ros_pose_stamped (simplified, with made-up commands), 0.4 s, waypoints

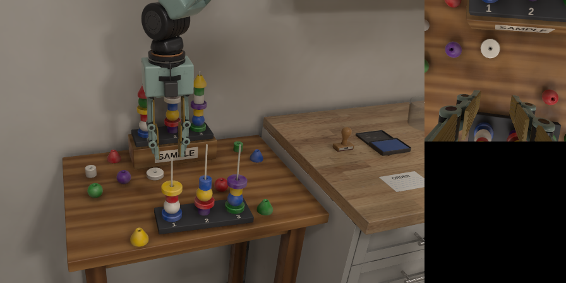R 785 499 154, -2 -1 -100, -7 -100 2, 54. Base. Camera -197 729 720, 83 -30 -47, -31 -95 5
pose: {position: {x: 0.7847, y: 0.4991, z: 0.1542}, orientation: {x: 0.999, y: -0.036, z: -0.007, w: 0.008}}
gripper: {position: 0.0536}
base: {forward: 0.0000, left: 0.0000, turn_left: 0.000}

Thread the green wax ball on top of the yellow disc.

pose: {position: {x: 0.8211, y: 0.6517, z: 0.1001}, orientation: {x: 0.999, y: -0.036, z: 0.000, w: 0.000}}
